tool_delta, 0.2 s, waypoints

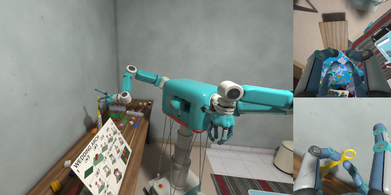R -347 364 948, -98 16 14, 15 0 99, 10, tips 0 -12 111, 78 0 121, 0 12 111, -76 0 122. L 314 350 485, 0 100 0, 13 0 99, 23, tips 0 18 123, 18 0 123, 0 -18 123, -18 0 123. Base. Camera 710, 1 33 94, 100 -3 0

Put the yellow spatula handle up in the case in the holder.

R499499494500500500490t500508495i501500500m500490493r500500500 L500501500500500500499t500500500i500500500m500500500r500500500 B501500500
